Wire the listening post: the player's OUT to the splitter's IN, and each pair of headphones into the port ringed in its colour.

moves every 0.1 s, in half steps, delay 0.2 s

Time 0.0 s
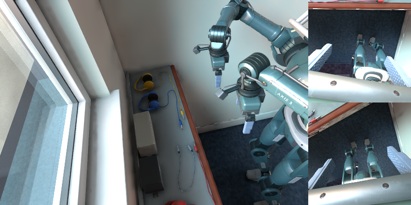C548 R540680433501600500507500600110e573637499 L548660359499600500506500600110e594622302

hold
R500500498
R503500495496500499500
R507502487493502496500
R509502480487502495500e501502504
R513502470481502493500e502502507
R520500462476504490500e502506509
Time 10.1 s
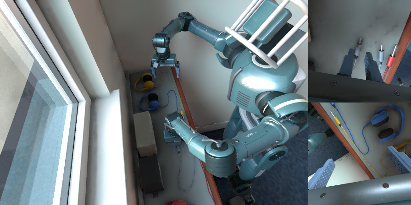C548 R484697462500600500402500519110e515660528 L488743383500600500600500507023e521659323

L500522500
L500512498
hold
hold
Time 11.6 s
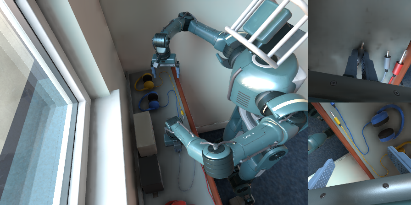C548 R483697462500600500402500519110e515660528 L488748382500600500600500507010e521660323

L497454479500458500500
L497454470500442500500
L496458464499434498500e526468476
L498464458499432498500e526472477
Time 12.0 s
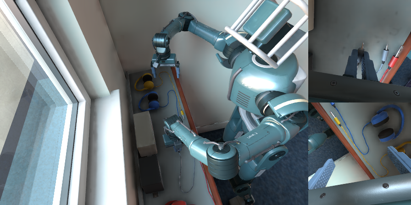C548 R484697462500600500402500519110e515660528 L487739378499600500595501531010e525655318

L497472452498432500500e529480472
L498484448500432500500e530486470
L499492444500432498500e529490472
L497496444499432498500
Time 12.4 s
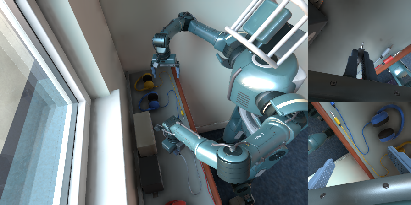C548 R484697462500600500402500519110e515660528 L487732368500600500566500575010e531650312

L495500445498434500500
L491500444498434500500
L488502446500438500500e521518472
L487504452500446500500
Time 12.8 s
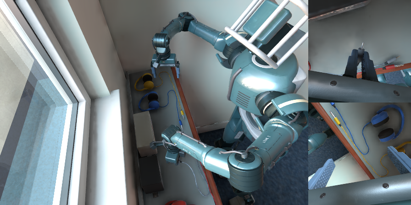C548 R483697462500600500402500519110e515660528 L486731356500600500521500598010e537650307

L487504460498462500500
L487504470498482500500
L492502484500494500500
hold
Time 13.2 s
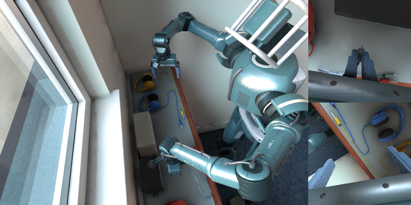C548 R484697462500600500402500519110e515660528 L483732345501600500485500599010e539653303

L499500498
hold
L500500500
hold
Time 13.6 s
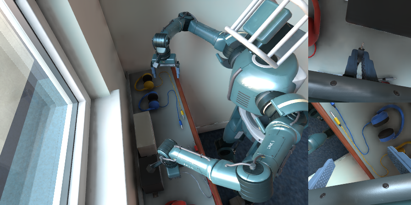C548 R484697462500600500402500519110e515660528 L482732344500600500484500599010e540653303

hold
hold
hold
L499504506
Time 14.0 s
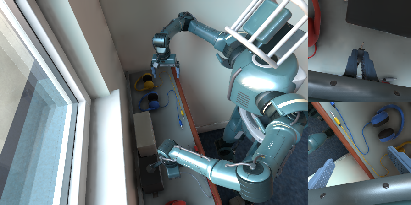C548 R484697462500600500402500519110e515660528 L482732344500600500484500599010e540653303

L495508513
L491514527
L489520538500500502500
L483526543
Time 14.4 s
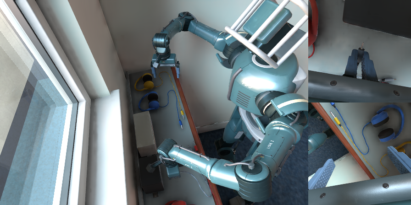C548 R484697462500600500402500519110e515660528 L481733346500600500484500599010e537654305

L479526544
L476518529
L477508511
L481502502
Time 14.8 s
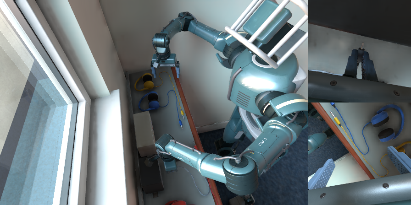C548 R483697462500600500402500519110e515660528 L477739356500600500484500599010e530657311

L486500499
L486500497
L488500497e494496509
L494500501
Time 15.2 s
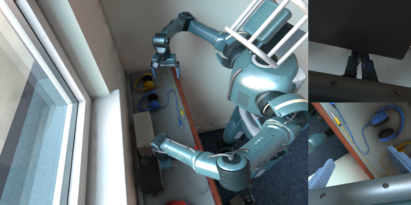C548 R484697462500600500402500519110e515660528 L474739356499600500484500599010e528658313

L496500499
hold
hold
L488502497
L480500497
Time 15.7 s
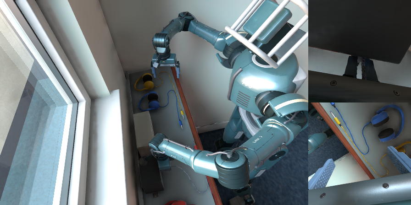C548 R484697462500600500402500519110e515660528 L472739356499600500485500599010e528657314

L470502495499500506500
L463502493499500512500
L461502493499500512500
L457502492499500512500
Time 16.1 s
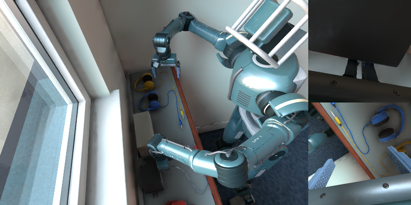C548 R484697462500600500402500519110e515660527 L471739356499600499485500599010e527658315

L457502492
hold
hold
hold
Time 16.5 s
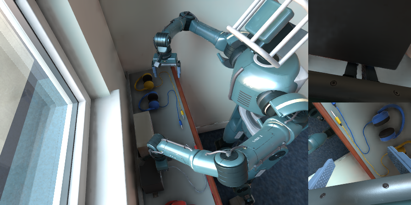C548 R485697462500600500402500519110e515660527 L469739355498600499485500599010e526658315

L476502496500498508500
L486502497501500504500
L496500499502500500500
L502500500500500498500
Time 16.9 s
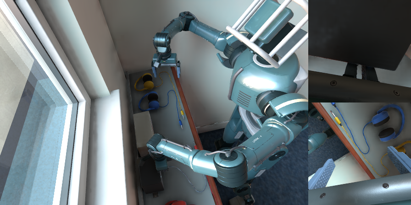C548 R484697462500600500402500519110e515660528 L469739355498600500485500599010e527658315

L504500501
hold
hold
R502500500500500500460 L504500501500500498534
R500500500500500500460
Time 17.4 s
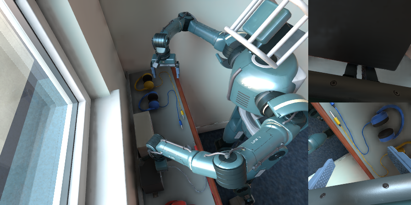C548 R483697462500600500402500519110e515660528 L469739355499600500485500599010e527658314

R500500500500500500460
R500500500500500500460 L500500500
R500500500500500500460
R500500500500500500464
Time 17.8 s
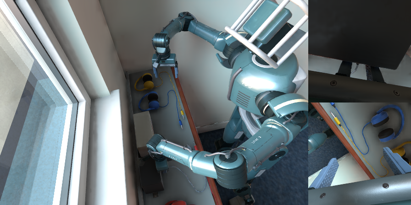C548 R484697462500600500402500519080e515660527 L470739355500600500485500599039e527658314

hold
hold
hold
hold
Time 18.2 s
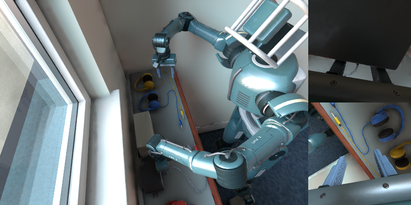C548 R484697462500600500402500519049e515660528 L470739356500600500485500599044e527658314

R500502498 L500498500
R502506492500498500500 L502490500
R506516485500496500500 L506478501
R511530470500492500500 L517460508500504500500e511472497
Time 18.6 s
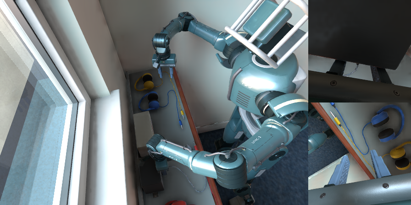C548 R484698461500600500402500518044e515660527 L470738356500600500485500599044e527658314

R515542456500488500500 L528446519500514500500e518462494
R518556443500484500500 L546450538500536500500e518466494
R522566433500482500500 L563464556500558500500
R523568429500482500500 L570486566500568500500
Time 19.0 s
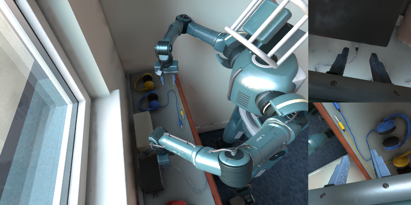C548 R487707452500600500400500510044e510662522 L477728360499600500498500600044e531651313

R524568428500482502500 L572502569500570500500
R524570428500482502500 L572516569500570498500e486500517
R523566431498482500500 L568524568500566498500e480500524
R519560439498484500500 L560528560502560499500e477508527
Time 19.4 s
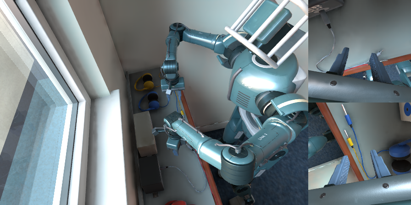C548 R493724434500600501400500494044e501668510 L494729377500600499555501584044e530650314

R516548450500486500500 L550526547500550500500
R512534466500490500500 L535520533500532500500
R507520479 L522512522502518499500
R502508490500498500500 L510506511
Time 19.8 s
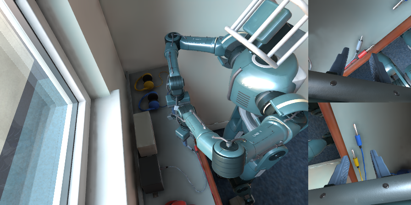C548 R496734425500600500401500485044e496673500 L504734386500600499578500562044e525651320

L501502502500502500500
hold
R500500502
hold
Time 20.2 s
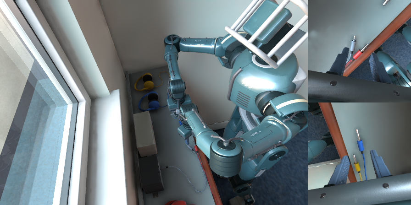C548 R496734424500600500401500484044e495673498 L505734387500600500580500560044e525652320

hold
L499504498500498500479
L495510495
L489518493
L486526490500498500500
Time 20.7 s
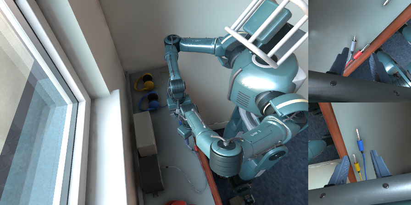C548 R496734424500600500401500484044e495673498 L504735386500600500579500561039e525652320

L486534490
L488540491500496500500
L493538494
L499534498e492512506
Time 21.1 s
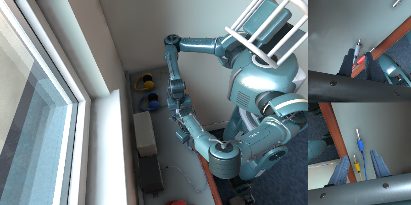C548 R496734424500600500401500484044e495673498 L501741384500600500579500562023e523657320

L500524500
L500514500
hold
hold
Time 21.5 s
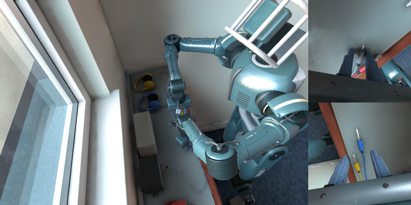C548 R496734424500600500401500484044e495673498 L501748384500600500578500563023e522659321

L502500499
L503500497
L503502495
L503502495
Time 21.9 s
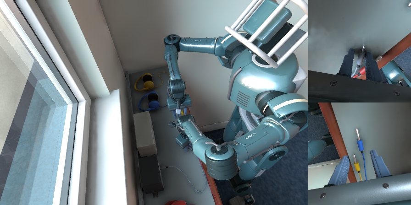C548 R496734424500600500401500484044e495673498 L501748384500600500578500563023e522659321

hold
hold
hold
L500502500500500500477
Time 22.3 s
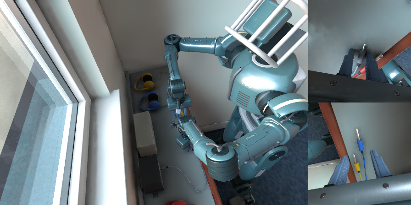C548 R496734424500600500401500484044e495673498 L502748383500600500578500562023e523659320

hold
L502502500
hold
L502496500
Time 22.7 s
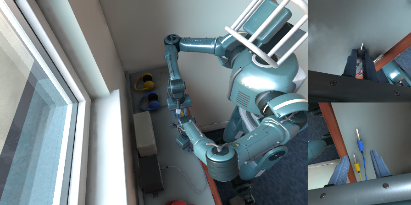C548 R496734424500600500401500484044e495673498 L501748383500600500578500562011e523659320

L498488500
L490474498500492500500
L484462496500478500500
L476456496500462500500
